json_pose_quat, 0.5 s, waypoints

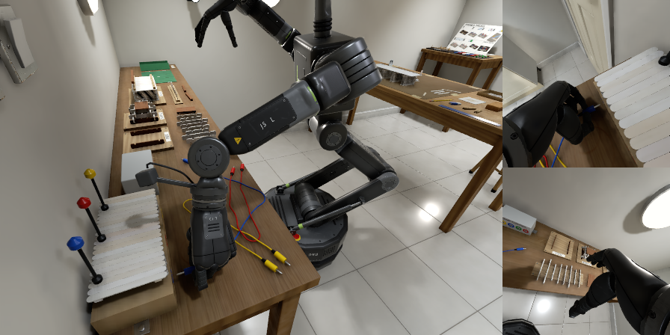R 432 70 321, 0 0 -100, 100 0 0, 96, tips 15 -12 123, 21 106 124, 4 106 125, -13 107 122, -28 104 102. L 470 713 22, 28 -8 -96, 29 -94 17, 1, tips 18 -35 105, 19 -57 108, 6 -46 63, -10 -43 55, -22 -42 51. Base. Camera 395 989 450, -8 -82 -57, -100 8 2
{"right": {"position": [0.432, 0.070, 0.321], "rotation": [0.000, -0.707, -0.707, 0.002], "gripper": 0.096, "thumb": [0.015, -0.012, 0.123], "index": [0.021, 0.106, 0.124], "middle": [0.004, 0.106, 0.125], "ring": [-0.013, 0.107, 0.122], "little": [-0.028, 0.104, 0.102]}, "left": {"position": [0.470, 0.713, 0.022], "rotation": [0.064, 0.976, 0.159, 0.132], "gripper": 0.001, "thumb": [0.018, -0.035, 0.105], "index": [0.019, -0.057, 0.108], "middle": [0.006, -0.046, 0.063], "ring": [-0.010, -0.043, 0.055], "little": [-0.022, -0.042, 0.051]}, "base": [0.000, 0.000, 0.000]}

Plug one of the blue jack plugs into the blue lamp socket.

{"right": {"position": [0.431, 0.070, 0.322], "rotation": [0.000, -0.707, -0.707, 0.001]}, "left": {"position": [0.481, 0.716, 0.022], "rotation": [0.064, 0.976, 0.159, 0.134], "gripper": 0.000, "thumb": [0.019, -0.042, 0.102], "index": [0.020, -0.050, 0.104], "middle": [0.006, -0.045, 0.063], "ring": [-0.010, -0.044, 0.055], "little": [-0.022, -0.042, 0.050]}}
